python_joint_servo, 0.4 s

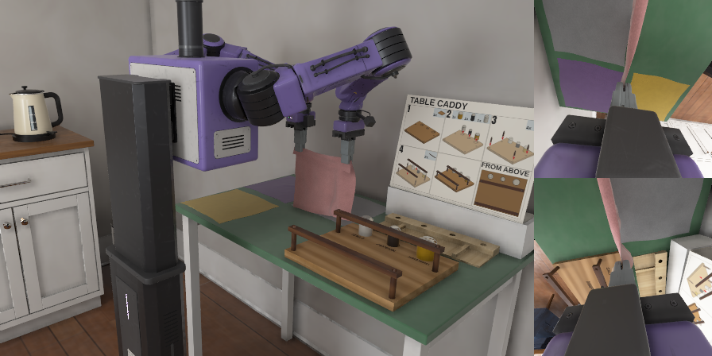R joints 117 34 54 100 -48 -80 -11, 505 -149 214, 0 0 -100, 100 -2 0, 2. L joints 110 20 62 91 -46 -82 -4, 508 52 213, 0 0 -100, -100 0 0, 2. Torso joints 828. Base. Camera -597 -981 567, 65 70 -29, 74 -68 1
right.servo_j([2.035, 0.598, 0.941, 1.749, -0.833, -1.394, -0.192])
right.gripper.move(0.002)
left.servo_j([1.927, 0.354, 1.077, 1.596, -0.808, -1.440, -0.068])
left.gripper.move(0.002)
torso.move(0.828)
base.move(0.000, 0.000, 0.000)

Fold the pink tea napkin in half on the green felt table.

right.servo_j([2.008, 0.542, 0.956, 1.608, -0.777, -1.430, -0.261])
right.gripper.move(0.003)
left.servo_j([1.904, 0.305, 1.085, 1.451, -0.759, -1.483, -0.141])
left.gripper.move(0.003)
base.move(0.000, 0.000, -0.001)
